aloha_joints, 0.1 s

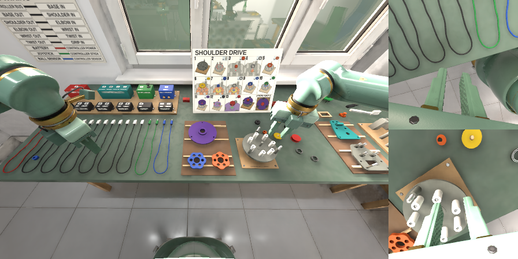R joints 112 61 -103 109 -120 99 36, 504 -309 112, -1 0 -100, -32 -95 0, 31. L joints 107 73 -86 130 -125 115 -11, 416 304 158, 0 0 -100, -52 -85 0, 20. Torso joints 188. Base. Head 0 51. Camera 212 0 494, 63 0 -78, 0 -100 0
[1.859, 1.267, -1.506, 2.275, -2.180, 1.998, -0.200, 0.18, 1.960, 1.066, -1.795, 1.910, -2.088, 1.731, 0.632, 0.28, 0.188, 0.000, 0.000, 0.000, 0.000, 0.891]

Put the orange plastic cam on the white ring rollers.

[1.863, 1.269, -1.504, 2.277, -2.179, 2.002, -0.201, 0.18, 1.938, 0.988, -1.836, 1.717, -2.045, 1.657, 0.458, 0.28, 0.187, 0.000, 0.000, 0.000, 0.000, 0.891]
